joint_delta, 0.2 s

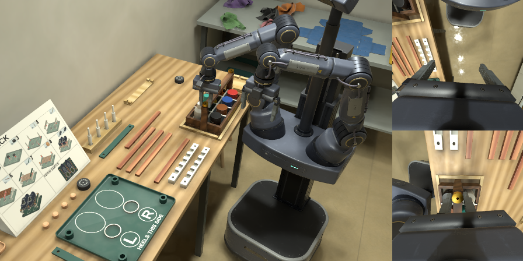R joints 96 -30 49 119 10 66 111, 259 -367 162, 1 0 -100, 30 -95 0, 27. L joints -46 33 10 64 -17 100 54, 370 -72 321, 0 0 -100, 0 100 0, 110. Torso joints 448. Base. Camera 1483 401 1175, -65 -43 -63, -58 81 5

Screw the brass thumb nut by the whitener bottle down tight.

R540470511502531507592513 L500500500500500501500500 B500500500
